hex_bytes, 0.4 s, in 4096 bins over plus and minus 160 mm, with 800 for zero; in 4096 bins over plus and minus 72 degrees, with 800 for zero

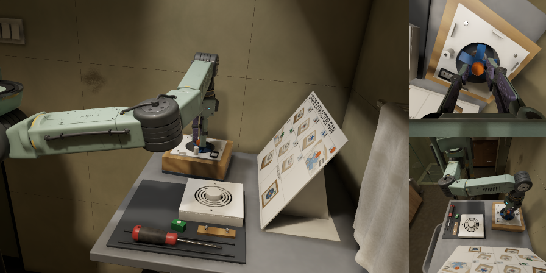R 15 428 995, 0 100 0, -31 0 95, 35. Base. Camera 522, 3 39 92, 100 -7 0

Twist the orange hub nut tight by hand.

8048048017FF8016F6E53800800800
